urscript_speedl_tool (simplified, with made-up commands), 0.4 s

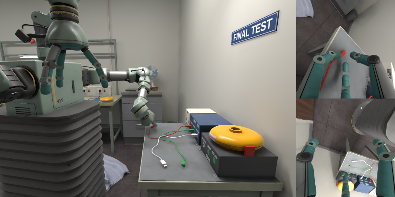R -197 35 401, 0 100 0, 19 0 98, 142, tips 0 -82 147, 71 41 147, -71 41 147. L 20 346 981, 29 59 75, 21 -81 55, 27, tips 0 21 147, 18 -11 146, -19 -11 147. Base. Camera 386, 0 18 98, 100 1 0

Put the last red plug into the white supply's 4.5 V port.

right: speedl(in_tool([0.000, 0.000, 0.000, 0.00, 0.00, 0.00]), a=5)
right: rq_move(0)
right: set_thumb([0.000, 0.000, 0.000])
right: set_index([0.000, 0.000, 0.000])
right: set_middle([0.000, 0.000, 0.000])
left: speedl(in_tool([-0.001, -0.023, 0.046, 0.00, 0.00, 0.00]), a=5)
left: rq_move(217)
left: set_thumb([0.000, -0.010, 0.000])
left: set_index([-0.008, 0.005, 0.000])
left: set_middle([0.010, 0.005, 0.000])
set_base([0.000, 0.000, 0.000])
